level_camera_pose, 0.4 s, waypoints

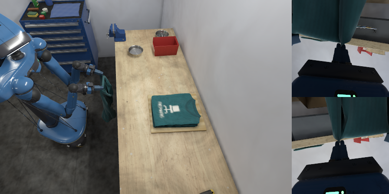R -349 1106 883, 88 35 31, -34 1 94, 3. L -376 1103 1051, 93 35 -11, 12 -1 99, 3. Base. Camera 1991, 2 81 58, 100 -3 0
R413776471588535531466501594003 L406776513593535489512499599003 B500500500

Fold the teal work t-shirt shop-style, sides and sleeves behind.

R412767471588535531466502594000 L406766513593535490511499599000
